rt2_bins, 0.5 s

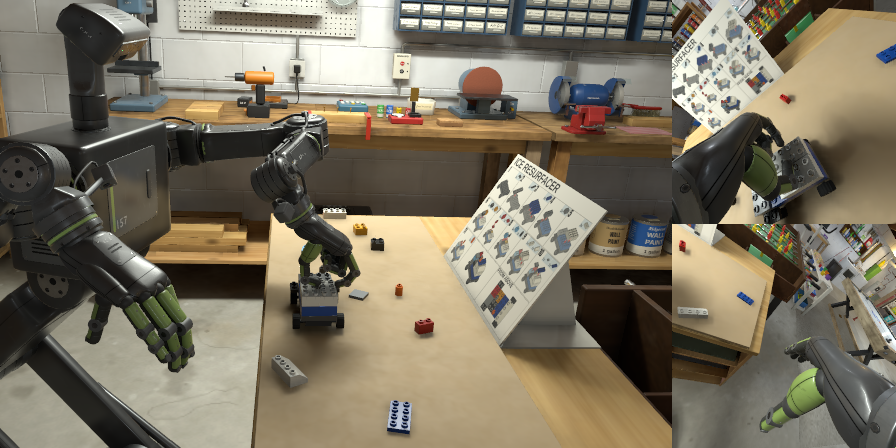R 356 -421 187, 0 0 -100, 100 0 0, 96, tips 15 -12 123, 21 106 124, 4 106 125, -13 107 122, -28 104 102. L 476 8 83, -2 -1 -100, -95 -31 3, 13, tips 18 -27 107, 18 -66 108, 7 -45 63, -10 -43 56, -22 -42 51. Base. Camera 710 -975 563, -21 92 -33, 97 24 5

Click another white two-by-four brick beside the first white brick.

0 128 128 128 128 128 128 0 128 128 128 128 128 128 128 128 128 128 128 128 128 128 128 127 128 132 130 125 128 222 127 127 128 127 128 127 128 129 137 128 130 135 128 130 132 128 128 128
